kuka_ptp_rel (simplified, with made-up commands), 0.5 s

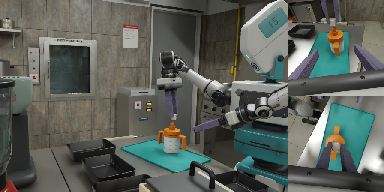R joints -16 119 35 110 -49 90 121, 362 -307 181, -1 18 -98, 100 8 0, 25. L joints 128 18 -124 126 147 11 148, 342 -161 149, 12 -90 -43, -99 -13 0, 104. Torso joints 275. Base. Camera 1259 426 407, -69 -71 -13, -72 69 3

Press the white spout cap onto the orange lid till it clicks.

R: PTP_REL {A1 0.05, A2 -0.38, A3 -0.32, A4 0.06, A5 -0.35, A6 -0.02, A7 -0.23}
R: GRIP(0.0)
L: PTP_REL {A1 0.04, A2 -0.09, A3 0.00, A4 -0.04, A5 0.05, A6 0.01, A7 0.02}
